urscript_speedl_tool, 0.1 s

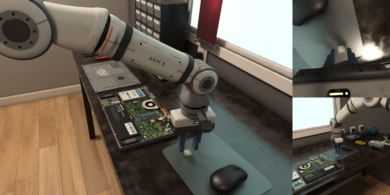R 125 457 469, 0 100 0, -98 0 -19, 31. Camera 487, 0 53 85, 100 -1 0

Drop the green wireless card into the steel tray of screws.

speedl(in_tool([0.004, 0.006, 0.048, -0.01, 0.00, -0.08]), a=5)
rq_move(182)
